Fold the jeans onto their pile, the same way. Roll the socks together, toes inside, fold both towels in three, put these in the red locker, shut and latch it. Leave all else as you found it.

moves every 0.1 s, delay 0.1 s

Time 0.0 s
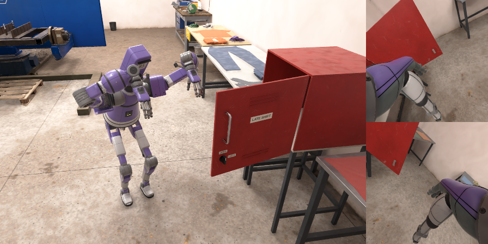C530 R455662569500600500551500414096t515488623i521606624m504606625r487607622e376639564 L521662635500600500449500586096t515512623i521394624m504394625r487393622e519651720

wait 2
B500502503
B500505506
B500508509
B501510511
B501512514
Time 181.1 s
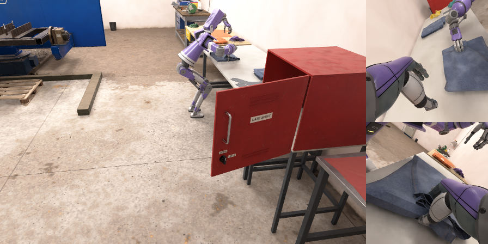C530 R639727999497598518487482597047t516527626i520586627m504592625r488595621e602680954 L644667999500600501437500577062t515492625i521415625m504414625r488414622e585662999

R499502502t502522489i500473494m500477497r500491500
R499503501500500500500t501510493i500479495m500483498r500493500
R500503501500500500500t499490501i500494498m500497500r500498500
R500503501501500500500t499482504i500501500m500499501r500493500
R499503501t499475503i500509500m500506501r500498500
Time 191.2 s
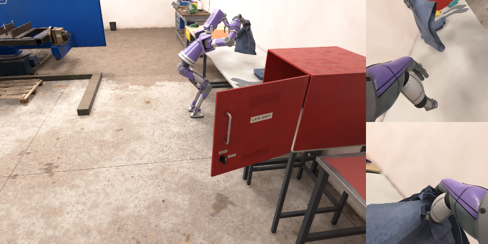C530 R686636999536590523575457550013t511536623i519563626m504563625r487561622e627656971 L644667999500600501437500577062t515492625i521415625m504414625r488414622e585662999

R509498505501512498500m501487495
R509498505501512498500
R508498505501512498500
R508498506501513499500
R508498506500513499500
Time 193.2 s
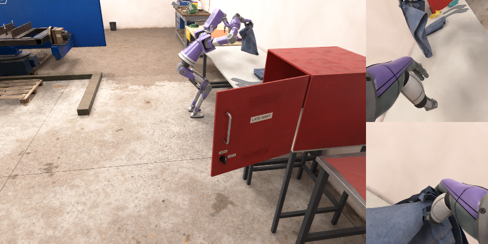C530 R695635999546588509587453517012t510535623i520562625m504563626r487562622e634651980 L644667999500600501437500577062t515492625i521415625m504414625r488414622e585662999

Rt510536482
hold
hold
hold
hold
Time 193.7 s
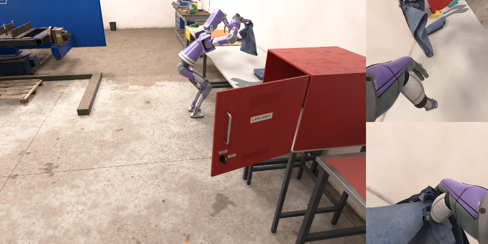C530 R695636999546588509587453517012t510535623i520562625m504563626r487562622e634651980 L644667999500600501437500577062t515492625i521415625m504414625r488414622e585662999

hold
hold
hold
hold
hold
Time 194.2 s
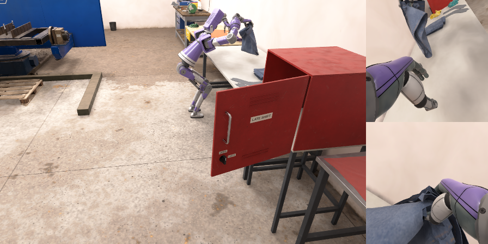C530 R695635999546588509587453517012t510535623i520562625m504563626r487562622e634651980 L644667999500600501437500577062t515492625i521415625m504414625r488414622e585662999

hold
hold
hold
hold
hold
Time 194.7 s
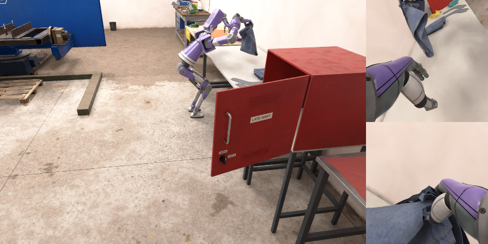C530 R695635999546588509587453517012t510535623i520562625m504563626r487562622e634651980 L644667999500600501437500577062t515492625i521415625m504414625r488414622e585662999

hold
hold
hold
hold
hold
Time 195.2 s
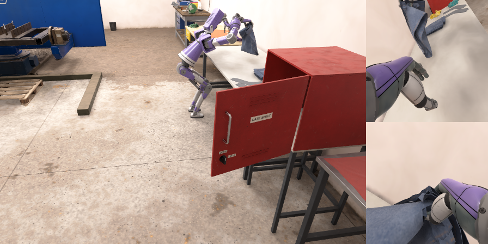C530 R695635999546588509587453517012t510535623i520562625m504563626r487562622e634651980 L644667999500600501437500577062t515492625i521415625m504414625r488414622e585662999

hold
hold
hold
hold
hold
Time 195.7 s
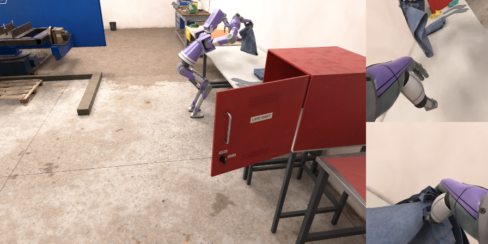C530 R695635999546588509587453517012t510535623i520562625m504563626r487562622e634651980 L644667999500600501437500577062t515492625i521415625m504414625r488414622e585662999

hold
hold
hold
hold
hold
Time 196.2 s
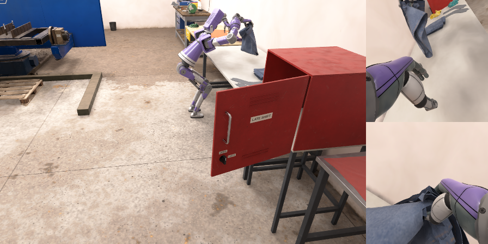C530 R695635999546588509587453517012t510535623i520562625m504563626r487562622e634651980 L644667999500600501437500577062t515492625i521415625m504414625r488414622e585662999

hold
hold
hold
hold
hold
